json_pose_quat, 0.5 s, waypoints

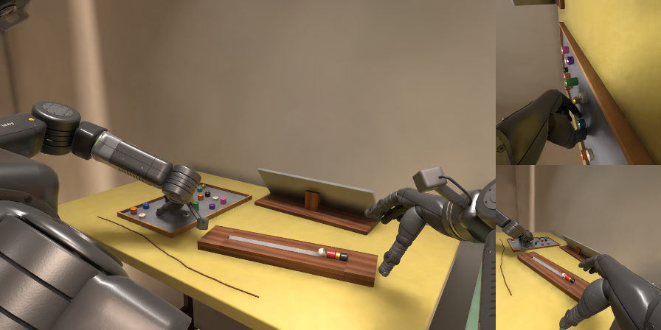R 545 -293 134, 1 58 -81, 81 47 35, 96, tips 15 -12 123, 21 106 124, 4 106 125, -13 107 122, -28 104 102. L 596 304 16, -14 79 -60, -98 -18 0, 10, tips 15 -29 124, 15 -65 125, 6 -44 74, -10 -41 66, -21 -39 59. Base. Camera -7 -450 407, 76 59 -27, 61 -79 0
{"right": {"position": [0.545, -0.293, 0.134], "rotation": [0.135, -0.435, -0.847, -0.273], "gripper": 0.096, "thumb": [0.015, -0.012, 0.123], "index": [0.021, 0.106, 0.124], "middle": [0.004, 0.106, 0.125], "ring": [-0.013, 0.107, 0.122], "little": [-0.028, 0.104, 0.102]}, "left": {"position": [0.596, 0.304, 0.016], "rotation": [0.287, -0.687, 0.573, 0.342], "gripper": 0.010, "thumb": [0.015, -0.029, 0.124], "index": [0.015, -0.065, 0.125], "middle": [0.006, -0.044, 0.074], "ring": [-0.010, -0.041, 0.066], "little": [-0.021, -0.039, 0.059]}, "base": [0.000, 0.000, 0.000]}

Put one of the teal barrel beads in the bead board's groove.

{"right": {"position": [0.546, -0.293, 0.134]}, "left": {"position": [0.596, 0.298, 0.047], "rotation": [0.278, -0.692, 0.578, 0.332], "gripper": 0.000, "thumb": [0.015, -0.036, 0.124], "index": [0.015, -0.059, 0.125], "ring": [-0.010, -0.041, 0.065]}}
